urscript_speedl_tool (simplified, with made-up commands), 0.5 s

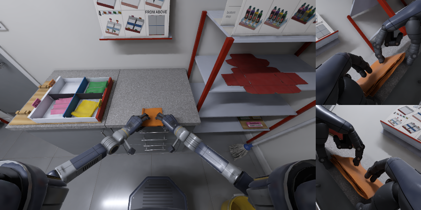R 17 639 359, -42 77 49, -50 -64 58, 52, tips 15 14 125, 23 81 125, 6 82 125, -10 40 66, -21 39 59. L -79 638 357, 43 73 53, -46 68 -57, 53, tips 15 -14 124, 24 -82 125, 6 -81 125, -10 -41 66, -21 -39 59. Base. Head 0 52. Camera 641, 0 79 61, 100 0 0

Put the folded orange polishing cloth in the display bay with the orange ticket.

right: speedl(in_tool([0.019, 0.006, -0.015, 0.01, 0.00, 0.00]), a=5)
right: rq_move(152)
right: set_thumb([0.000, 0.009, 0.000])
right: set_index([0.000, -0.008, 0.000])
right: set_middle([0.000, -0.008, 0.000])
right: set_ring([0.000, 0.000, 0.000])
right: set_little([0.000, 0.000, 0.000])
left: speedl(in_tool([0.018, -0.007, -0.012, 0.00, 0.00, 0.00]), a=5)
left: rq_move(139)
left: set_thumb([0.000, -0.005, 0.000])
left: set_index([0.000, 0.008, 0.000])
left: set_middle([0.000, 0.008, 0.000])
left: set_ring([0.000, 0.000, 0.000])
left: set_little([0.000, 0.000, 0.000])
set_base([0.000, 0.000, 0.000])
set_head([0.00, 0.00])
